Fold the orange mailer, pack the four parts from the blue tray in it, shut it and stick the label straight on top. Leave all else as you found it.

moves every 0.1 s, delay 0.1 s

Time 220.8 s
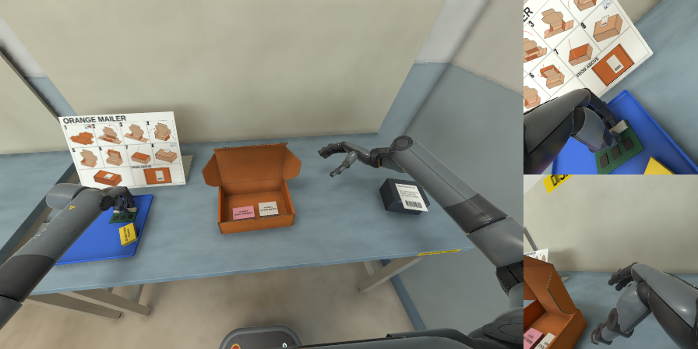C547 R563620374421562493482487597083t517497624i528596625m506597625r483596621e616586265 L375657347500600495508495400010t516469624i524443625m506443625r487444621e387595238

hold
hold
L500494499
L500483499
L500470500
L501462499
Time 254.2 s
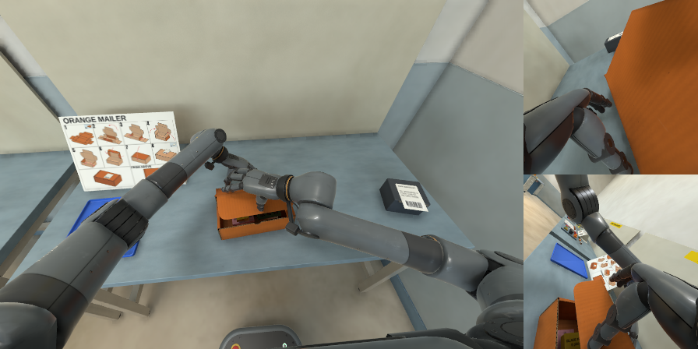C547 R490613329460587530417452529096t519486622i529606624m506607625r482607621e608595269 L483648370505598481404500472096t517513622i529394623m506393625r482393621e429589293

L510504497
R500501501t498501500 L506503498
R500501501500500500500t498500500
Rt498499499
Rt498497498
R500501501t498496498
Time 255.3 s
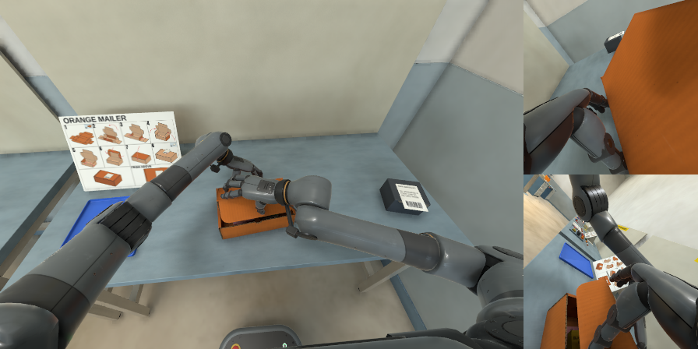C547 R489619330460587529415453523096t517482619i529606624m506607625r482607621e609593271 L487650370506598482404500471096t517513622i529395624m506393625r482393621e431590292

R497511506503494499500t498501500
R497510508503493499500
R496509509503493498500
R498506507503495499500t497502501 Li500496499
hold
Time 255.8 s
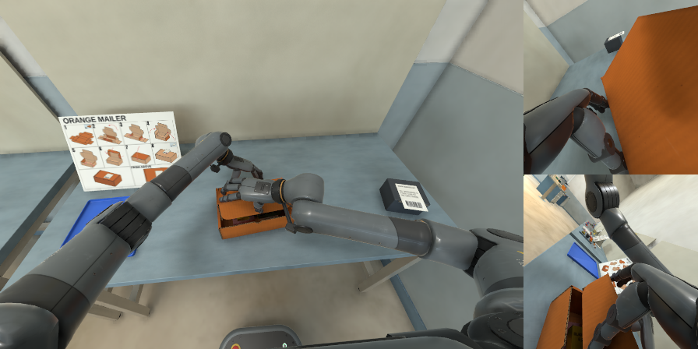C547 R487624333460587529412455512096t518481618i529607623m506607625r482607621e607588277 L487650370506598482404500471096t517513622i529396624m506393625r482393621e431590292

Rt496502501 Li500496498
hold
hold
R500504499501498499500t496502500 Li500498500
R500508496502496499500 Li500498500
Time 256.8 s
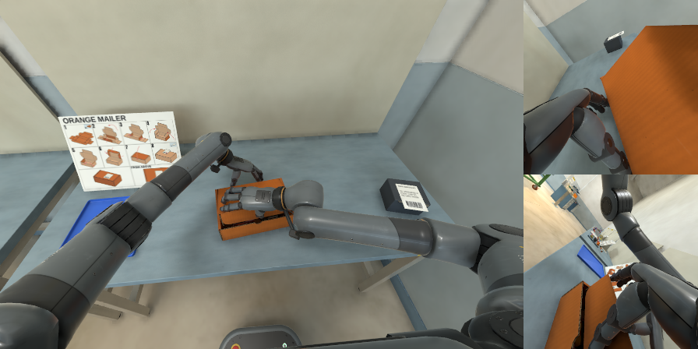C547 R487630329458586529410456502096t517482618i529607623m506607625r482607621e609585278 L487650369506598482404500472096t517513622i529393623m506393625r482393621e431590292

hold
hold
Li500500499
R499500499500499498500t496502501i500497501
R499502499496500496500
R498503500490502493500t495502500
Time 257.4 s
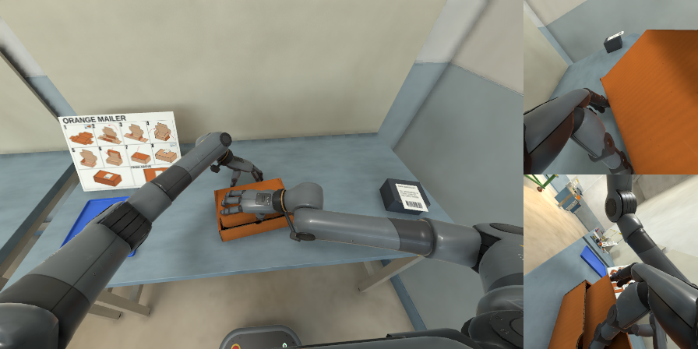C547 R487631328459587529410457501096t517482618i529607623m506607625r482607621e609585278 L487650369506598482404500472096t517513622i529395624m506393625r482393621e431590292

R498504501487503491500
R498504502487504491500
R498505502487504491500 Li500496498
R498505501488505490500t498501501 Li500495498
R499507499491505487500t500501501
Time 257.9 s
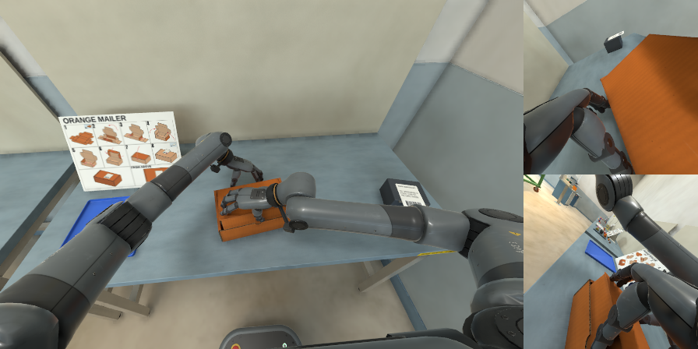C547 R487633328474596509405473517096t513483618i529606623m506607625r482607621e603582287 L487650369506598482404500472096t517513622i529396624m506393625r482393621e431590292

R499510496494505485500t501500500
R499510494497504486500t502501502 Li500496498
R500509494498502488500t503503503
R500509495498500490500t503503502i500499500m500499500
R500509496498500492500i500501500m500498500
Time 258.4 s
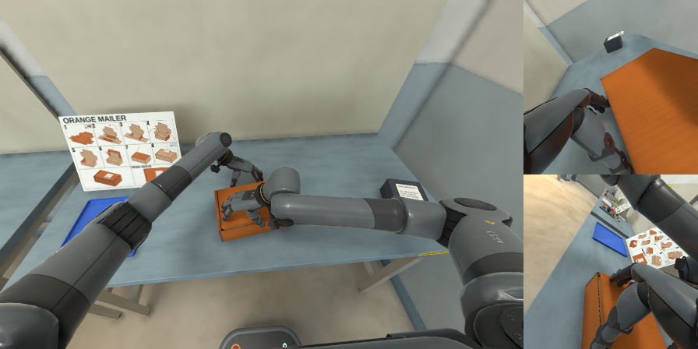C547 R487638325495600501403495525096t515485621i529604624m506609624r482607621e598583291 L487650369506598481404500472096t517513622i529394624m506393625r482393621e431590292

R500506497498500495500i500502499
Rm500497501
Ri500501500m500496502 Li500495498
Rm500495502
hold
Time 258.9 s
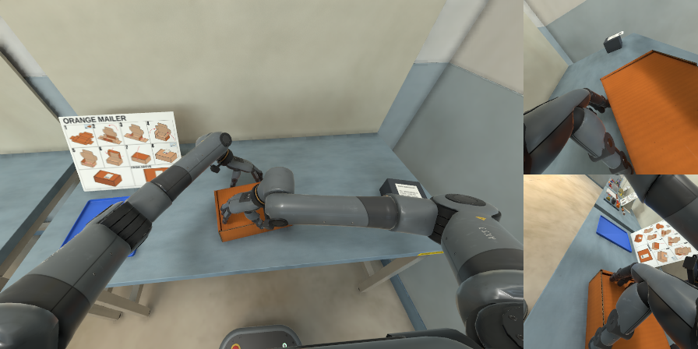C547 R487639325501600500403501526096t517487622i529606623m506610623r482607621e595583293 L487650369505598482404500472096t517513622i529394623m506393625r482393621e431590292

Rm500494502
hold
Li500498499
Rm500493503
hold
hold
Rm500492502
Li500498499
hold
Rm500492502
hold
hold
Rm500491502
Li500496498
hold
hold
Rm500491502
Rm500490502
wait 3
Rm500490502 Li500496498
Li501495497
hold
Rm500489502 Li501494497
hold
Li501494497
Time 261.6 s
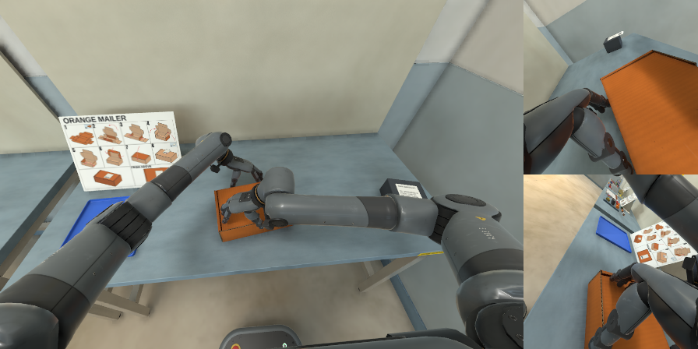C547 R487638325501600501403501526096t517487622i529606623m506608624r482607621e596583293 L487650369506598481404500472096t517513622i529392623m506393625r482393621e431590292

hold
hold
hold
hold
Rm500489502
hold
hold
hold
hold
hold
Rm500488502
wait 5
Rm500491502
hold
hold
Rm500492503
hold
hold
Rm500493502
hold
Rm500494501
hold
hold
Rm500494501
Rm500495501
hold
hold
hold
hold
Rm500495501
hold
Rm500496502
hold
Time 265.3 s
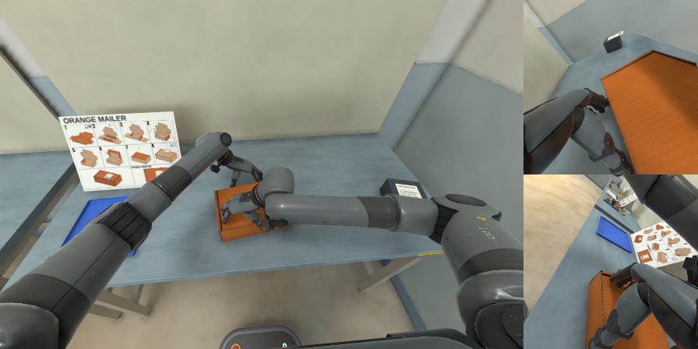C547 R487638325501600501403501525096t517487622i529606623m506606625r482607621e596583293 L487650369505598482404500472096t517513622i529392623m506393625r482393621e431590292

hold
hold
hold
hold
Rm500496501
hold
hold
Rm500497501
hold
hold
hold
Rm500497502
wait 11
Rm500498501
Li500496498
hold
hold
hold
hold
Rm500498501
hold
hold
hold
hold
hold
R503495499t500512502i500496501m500495500r500496500 L498488505i501495497e496493504
R505483499t500517502i499491501m500490500r501490500 L496474508e494487506
R509471501500501498500t500517502i499488501m500489500r501489500 L491464506i500498499e489487504
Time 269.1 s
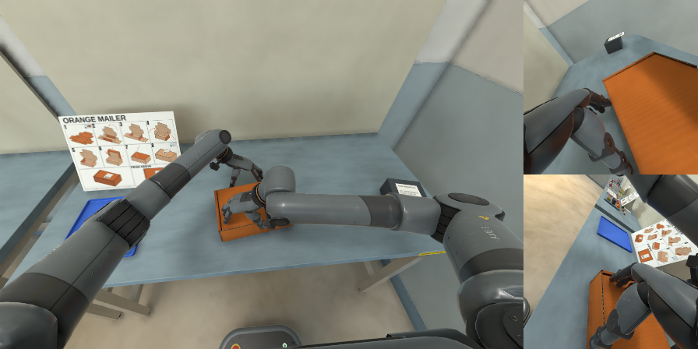C547 R488636324502600499403502525094t517493623i529603624m506604625r482604621e596582293 L486646370505598482404500472096t517513622i529392623m506393625r482393621e430588293

R515467502502503500500t500513500i499488500m500488500r501489500 L487459501i500501501
R526475507504508502500t500512500i499489500m500488500r501489500 L484457497i500502501
R536486513506513504500t500513500i499489500m500488500r501489500 L482459494501499500500
R540493517508515505500t500508500i499488500m500488500r501489500 L478469486503496501500
R540496517508515505500t500505500i499488500m500488500r501488500 L474481476506493503500
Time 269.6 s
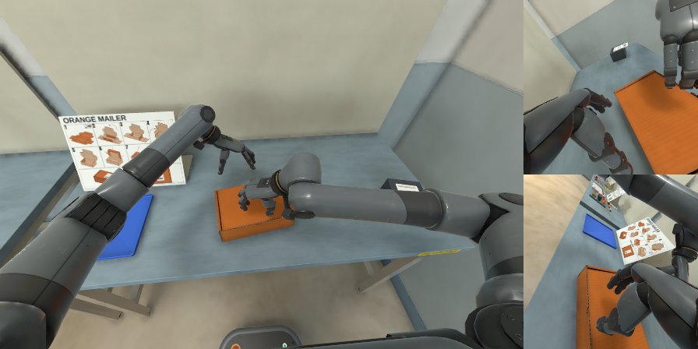C547 R501624329499600507408496539052t517515624i527584625m506585625r484585621e607575287 L478625370505598484404500471096t517513622i529394623m506393625r482393621e421583292

R539498517508515505500i499490500m500489500r501488500 L471491468508490503500
R539498516509515505500t500502500i500495500m500495500r500495500 L472498465509489503500
R540498516509515505500t500502500i500497500m500496500r500496500 L478501470508491502500
R540498517508516505500t500503500 L486501479505494502500
R541499519508516505500i500497500 L493501490502497501500
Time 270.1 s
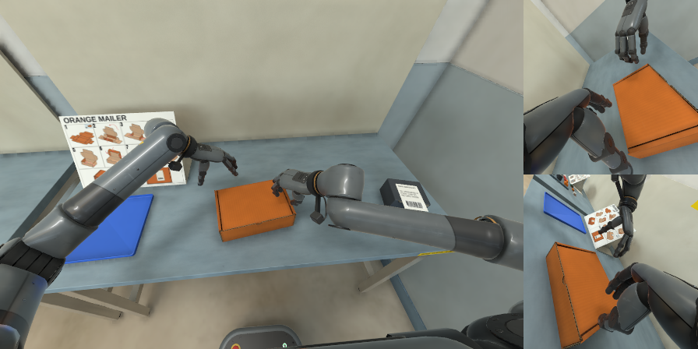C547 R523622339493597523424480561037t517519624i526572625m506572625r485573621e621571269 L464621355502600499411501454096t517513622i529394623m506393625r482393621e399589273

R541499519509515505500t500507499i500495499m500497499
R540499518509515505500t500501500i500501500m500501500
R540499517508516505500i500502500m500501500
R541498515508516505500
R542498511509515505500t500499500
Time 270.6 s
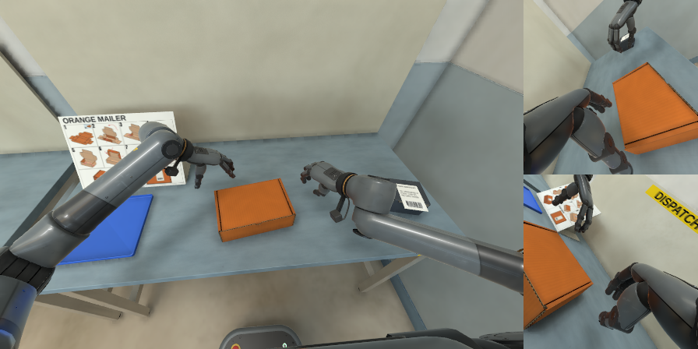C547 R545621348493592539447463576033t517522624i526571625m506572624r485572621e626573251 L463621353501600500412501453096t517513622i529394623m506393625r482393621e396589269

R546501501508514505500
R549502490507513504500
R551502485507512503500
R552503484506511503500
R552504481505511503500
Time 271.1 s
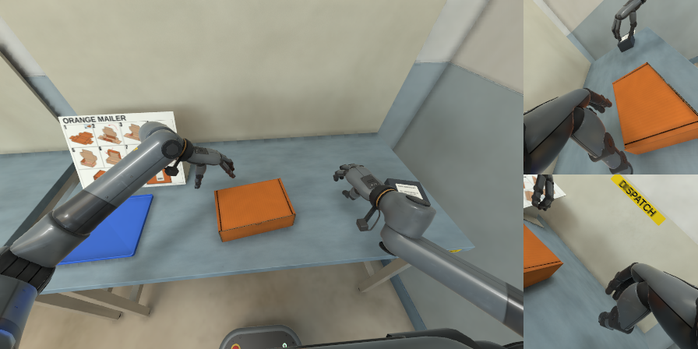C547 R570620346496585553469449580034t517522624i526572625m506572625r485572621e624581227 L463621353501600500412501453096t517513622i529394623m506393625r482393621e396589269

R550504478505511503500
R547503475506510503500
R546503472506510503500
R546504473505511503500
R547504475505511503500
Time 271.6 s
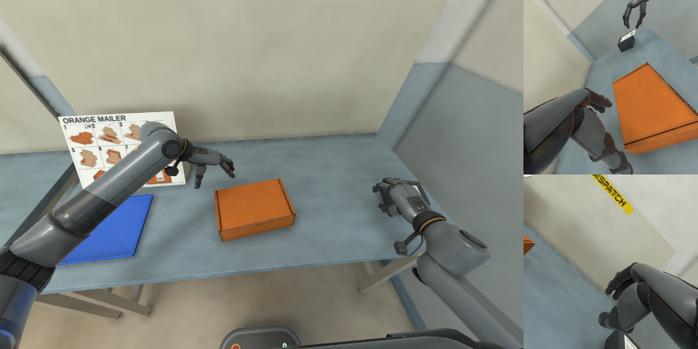C547 R596621333502579561487440579034t517522624i526572625m506572625r485572621e611588200 L463621353501600500412501453096t517513622i529394623m506393625r482393621e396589269

R547503477505510503500
R547503478505510503500
R548503478506510503500
R546505479506510503500
R539510484508508502500
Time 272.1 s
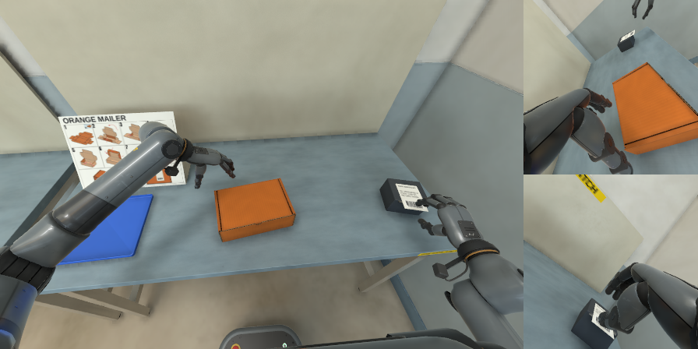C547 R622623321509573568505432573034t517522624i526572625m506572625r485572621e595594187 L463621353501600500412501453096t517513622i529394623m506393625r482393621e396589269

R531518490512507500500
R518526499514504499500
R507531506515502498500e462541533
R502530509514500497500e469534535
R501526508512500497500e480523530
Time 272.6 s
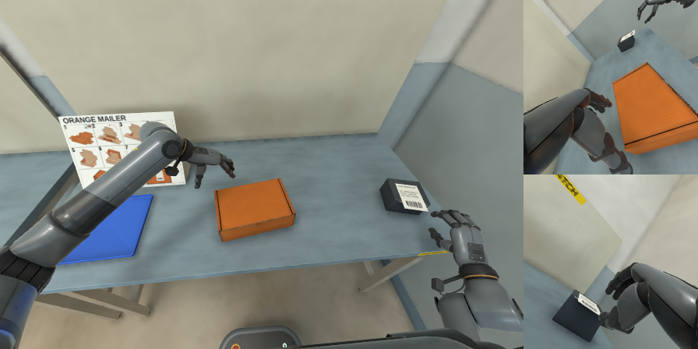C547 R634634319515555582510416554034t517522624i526572625m506572625r485572621e578611195 L463621353501600500412501453096t517513622i529394623m506393625r482393621e396589269

R500514504507500499500
hold
R500500499
hold
R500501502
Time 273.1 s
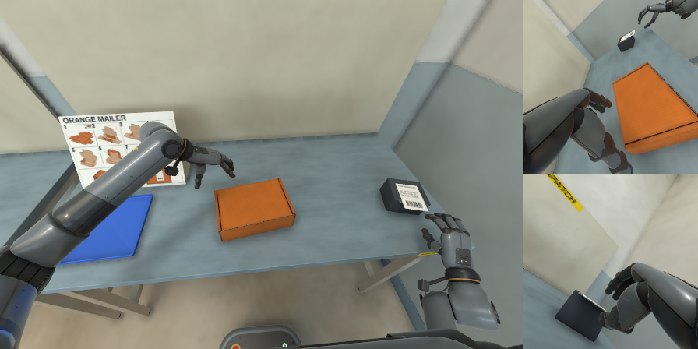C547 R634639321516547587508412546034t517522624i526572625m506572625r485572621e572617204 L463621353501600500412501453096t517513622i529394623m506393625r482393621e396589269

R502503509
R503505515 L500500500
R504505520
R504506521
R503504518
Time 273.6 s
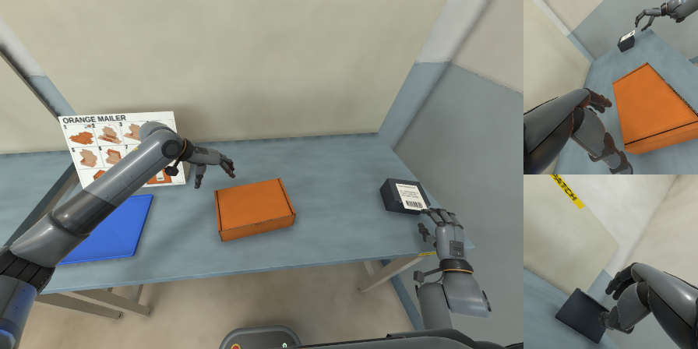C547 R635641329515547587508412546034t517522624i526572625m506572625r485572621e575620211 L463621353501600500412501453096t517513622i529394623m506393625r482393621e396589269

R503502515
R503501513
R502501512
R502500512
R502501510
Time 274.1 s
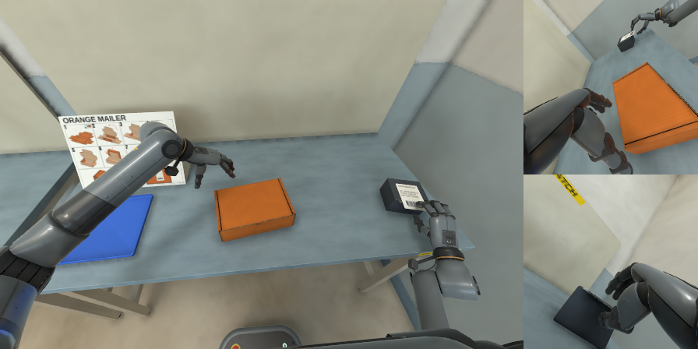C547 R637642336515547587508412546034t517522624i526572625m506572625r485572621e577621216 L463621353501600500412501453096t517513622i529394623m506393625r482393621e396589269

hold
R500500501
hold
hold
Rt500505500i500495500m500495500r500494500
hold
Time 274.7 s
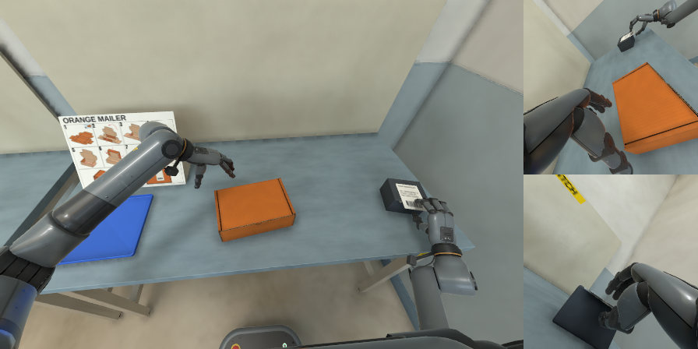C547 R637642338516547587508412546033t517522624i526571625m506572625r485572621e578621218 L463621353501600500412501453096t517513622i529394623m506393625r482393621e396589269

Rt500505500i500495500m500495500r501494500
Rt500504500i500495500m500495500r501494500
Rt500504500i500495500m500495500r501494500
Rt500504500i500495500m500495500r501494500
Rt500504500i500495500m500495500r501494500
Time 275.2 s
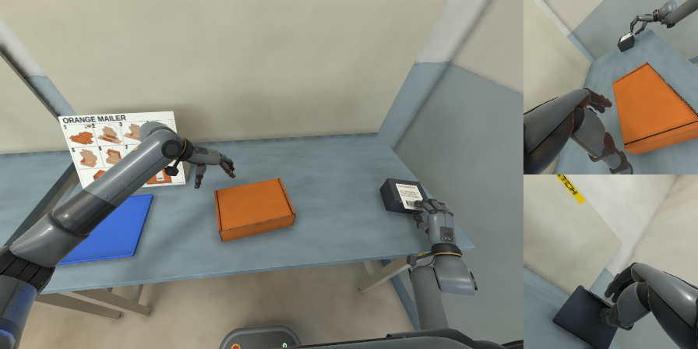C547 R637642338516547587508412546019t517528624i525564625m506564625r486562621e578621218 L463621353501600500412501453096t517513622i529394623m506393625r482393621e396589269

Rt500505500i500495500m500495500r501494500
Rt500505500i499495500m500495500r501494499
Rt500505500i499494500m500495500r500495499
Rt500505500i499494500m500495500
Rt500505500i500498500m500499500r500499500
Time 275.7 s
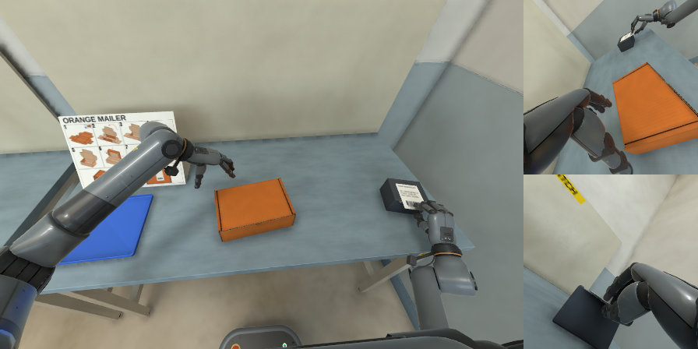C547 R637642338516547587508412546005t517535624i524556625m506556625r487554621e578621218 L463621353501600500412501453096t517513622i529394623m506393625r482393621e396589269

Rt500505500r500501500
Rt500504499i500495499m500497499r500499500
Rt500508497i499492497m500495498r500498499
Rt501512495i499489496m500494497
Rt501514495i499490496r500498499
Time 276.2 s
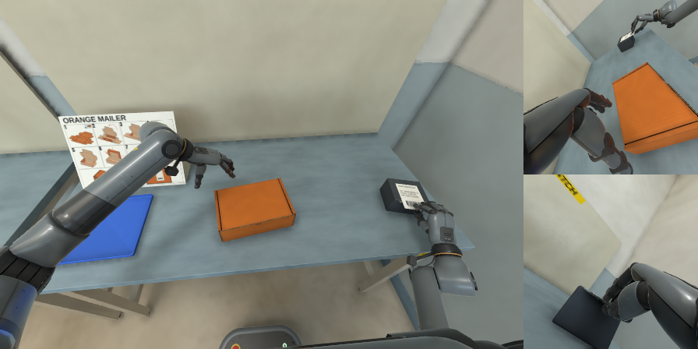C547 R637642338516547587508412546001t517537624i524554626m506555625r487553621e578621218 L463621353501600500412501453096t517513622i529394623m506393625r482393621e396589269

Re503499498
Rt502512496m500495498e511495493
Re517491489
R500502500e519489488
Re520488489
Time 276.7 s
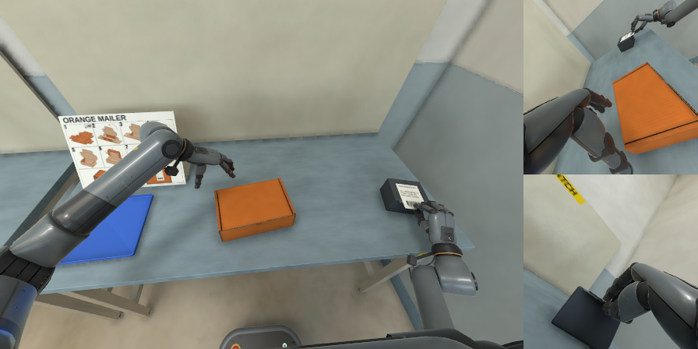C547 R637642338516546587508411546000t517539623i524553625m506554625r487552621e582619216 L463621353501600500412501453096t517513622i529394623m506393625r482393621e396589269

Re520487490
R499503500e521486491
Re522485492
Re522484494
Re522483495
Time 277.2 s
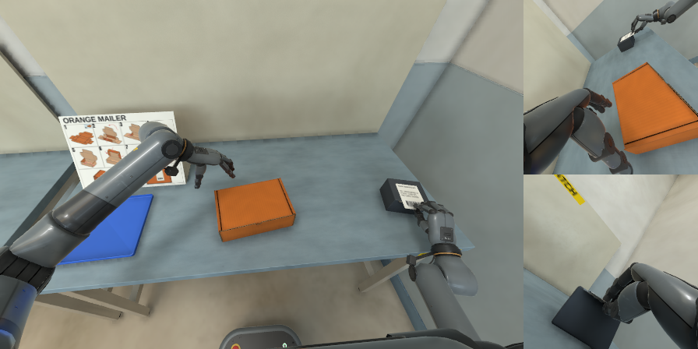C547 R637642338516546587508411545000t517539623i524553625m506554625r487552621e593612211 L463621353501600500412501453096t517513622i529394623m506393625r482393621e396589269

R498503500e524481497
Re525479499
Re526477501
Re527475504
R498502500498499500500e524476505 Lt500496501i500503501m500503500r500504500
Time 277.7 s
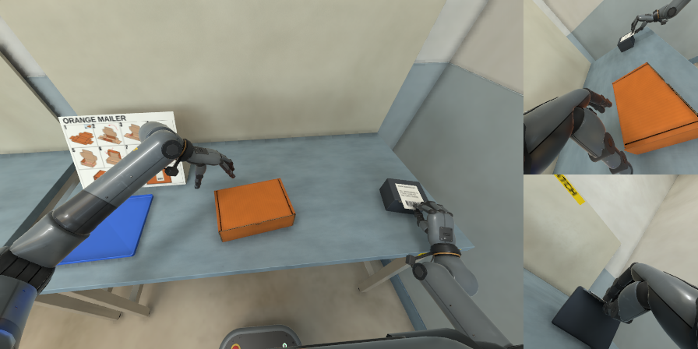C547 R637642338517546587508411545000t517539623i524553625m506555625r487552621e606602210 L463621353501600500412501453096t517513622i529394623m506393625r482393621e396589269

R498498499 Lt500495502i500504502m500504500r500505500
R498494497 Lm500505500
R497490493 Lt500492501i499506501m500505500r500503499
R496485489 Lt500495501i500504500m500505500r500504499
R496479485 Lt500495500i500502499m500505500r500504500
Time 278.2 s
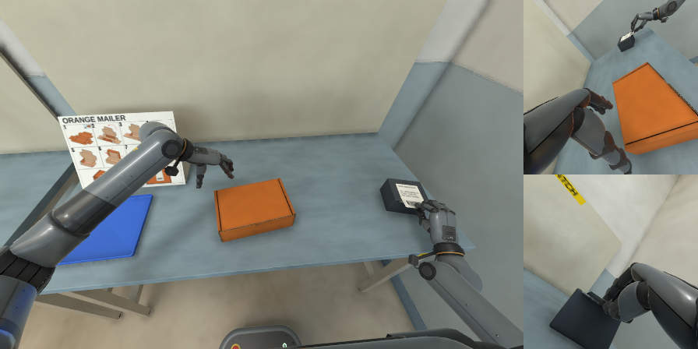C547 R637639337516547587508412546000t517540623i524552625m506554625r487552620e611594208 L463621353501600500412501453091t517507624i528401626m506399625r483398621e396589268

R495476485 Lt499497500i500498498m500505500r501506500
R494472489 Lm500505500r501506500
R491469495t502507498i499494498 Lt500497500m500505500
R488466500t502506498 Li500502499m500505500r500505500
R483468503501499500500m500497499 Lt500497500i500505500m500505500r501506500
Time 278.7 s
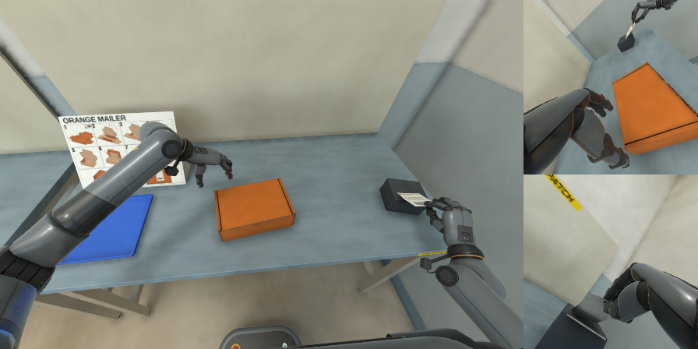C547 R633624331516547587508412547000t517540623i524552625m506553625r487551620e607590196 L463621353501600500412501453078t517500624i528403625m506408625r483407621e396589269

R471482504501497500500 Lt500497500i500505500m500505500
R460495504500496500500i500495498e484513495 Li500505500m500505500r500505500
R454499505500496500500e482516496 Lt500497500i500505500m500505500r500505500
R452499505500496500500 Li500505500m500505500r500505500e498497500
R452499505500495500500 Lt500498500i500505500m500505500r500505500
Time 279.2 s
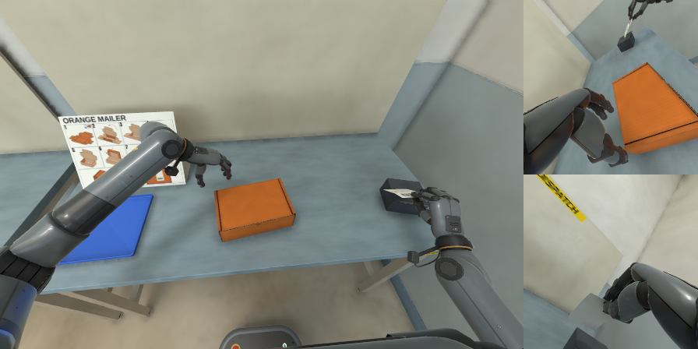C547 R617617333512547587506412547000t517540623i524551625m506553625r487551620e600596193 L463621353501600500412501453067t517496624i527411625m506415625r484415621e396589269

R453498505501495500500e484513500 Lt500498500i500505500m500505500r500505500
R454499505501495500500e489509501 Lt500497500i500505500m500505500r500505500
R453499505500495501500e494506502 Li500505500m500505500r500505500
R453499505500495501500 Lt500497500i500505500m500505500r500505500
R453499504500495500500t502508497m500497498 Lt500497500i500505500m500505500r500505500
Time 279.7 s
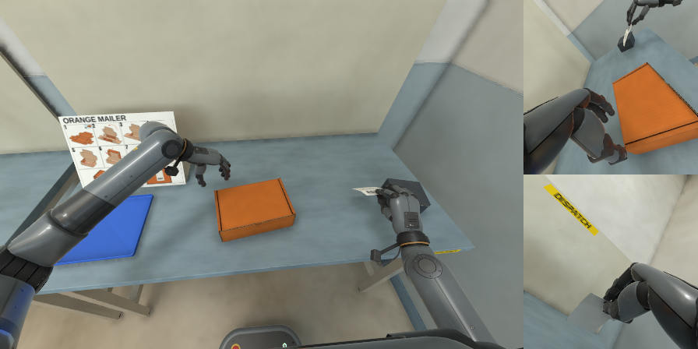C547 R588617336504547588503412547000t517540623i524551625m506553625r487551620e591604194 L463621353501600500412501453055t517493624i527419625m506423625r485423621e395588269

R453499504500495500500t502509497i500494497 Lt500497500i500505500m500505500r500505500
R453499505500495500500t502510496i499493497m500496498 Lt500496500i500505500m500505500r500505500
R454499505500495500500 Lt500496500i500505500m500505500r500505500
R454499504500495500500e504508516 Lt500495500i500505500m500505500r500505500
R454499504500495500500t502510497e501510518 Lt500494500i500505500m500505500r500505500
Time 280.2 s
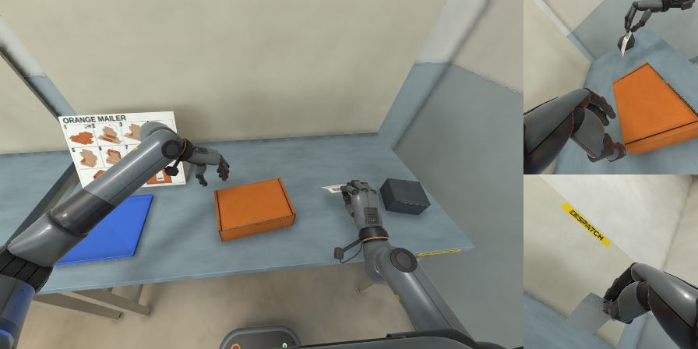C547 R562617338497547588498412547000t517540623i524551624m506553624r487551620e594607201 L463621353501600500412501453042t517487624i526427625m506431625r485431621e395588269

R453499505500495500500t502509498e499512520 Lt500494500i500505500m500505500r500505500
R453500505499495500500t502510497e496513521 Lt500493500i500505500m500505500r500505500
R454500504499496500500t502509497e494513521 Lt499493500i500505500m500506500r500505500
R454499504500496500500t502510496 Lt499493500i500505500m500506500r500505500
R454499504500495500500t502509497 Lt500493500i500505500m500506500r500505500
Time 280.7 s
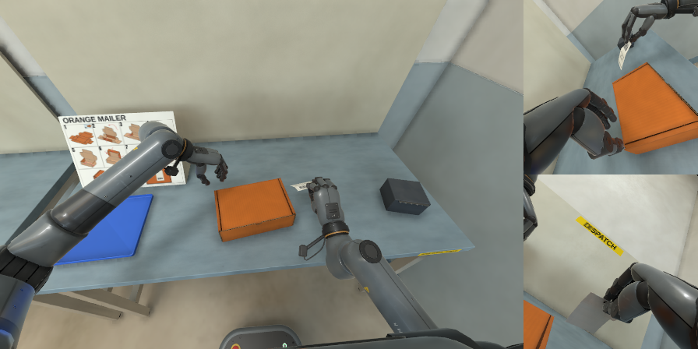C547 R536617341491547588494412547000t517540623i524552625m506553624r487551620e591614212 L463621353501600500412501453024t517478624i525435625m506439625r486439621e395588269

R454499505500495501500t502510496 Lt500493500i500505500m500506500r500505500
R453500505500495501500t502509497e482515522 Lt500493500i500505500m500506500r500505500
R453500504500495500500t502506498i500495498m500497499e479514521 Lt500493500i499505500m500505500r500505500
R454499504500495500500t502508498i500494498e480512522 Lt500493500i499506500r500504500
R456499504500495500500m500497498e480510522 Lt500493500i499506500
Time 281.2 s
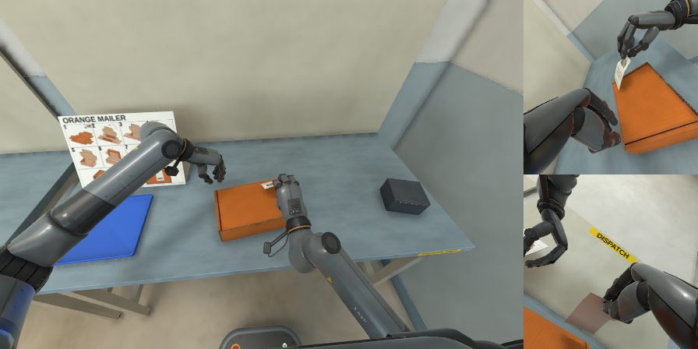C547 R510616343483547587491412546000t517540623i524552624m506553625r487551620e581622225 L463621353501600500412501453006t517467624i524442625m506448625r487447621e395588269

R460499504500496500500t501507498 Lt500493499i499506499
R470499503500497500500 Lt500496499i500502499m500500499
R482500501 Lt501490497i500505498m500502498
R492500500i500495498m500497499 Lt502482493i499510496m500505497
Lt503475489i499514494m500507497
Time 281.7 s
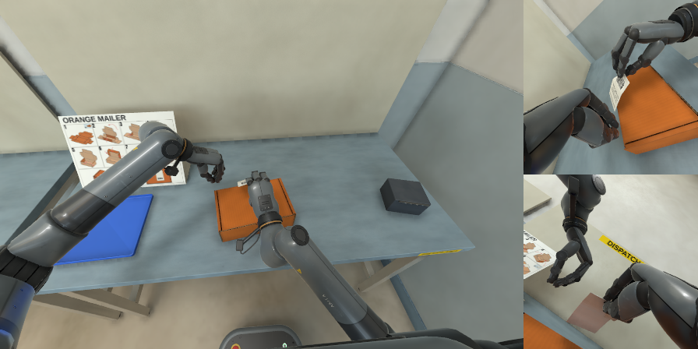C547 R494616345479547586488412545000t517540623i524552625m506553624r487551620e574624231 L463621353501600500412501453000t517459623i524448624m506449624r487448621e396588269

Lt502485493i499509496m500504498
Lt502494497i500504498m500502499
R501500500500500501500 Lt501501500i500501500m500499500
R501501499499501502500 Lt500501500i500501500
R502501499499502504500 Li500501500
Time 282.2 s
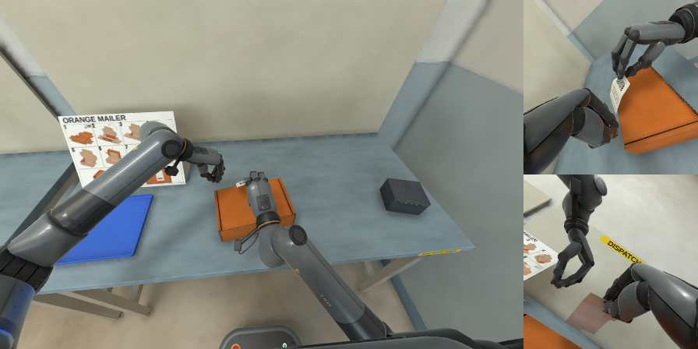C547 R494616345478547586489412546000t517540623i524552625m506553625r487551620e573624231 L463621353501600500412501453000t516459623i524448625m506449624r487448621e395588269

R503502499499504505500 Lm500501500
R503503499498504506500
R502503499498504506500
R503503498499504505500e496500496
R502506497 Lt501498500
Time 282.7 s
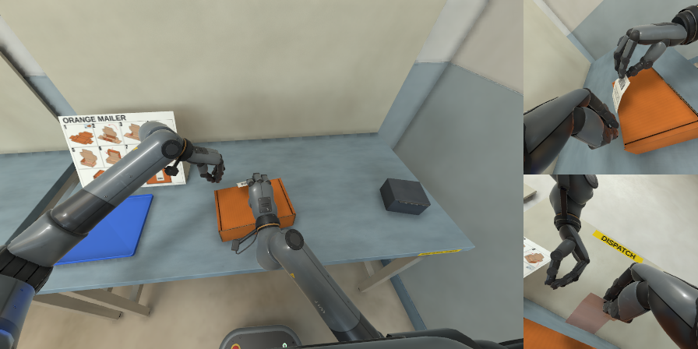C547 R495618345479547586500412548000t517540623i524552625m506553625r487551620e569625227 L463621353501600500412501453000t516460623i524448625m506450624r487448621e395588269

R501510495 Lt501497500i500502499
R502511493
R502509492
R502508491
R502509490
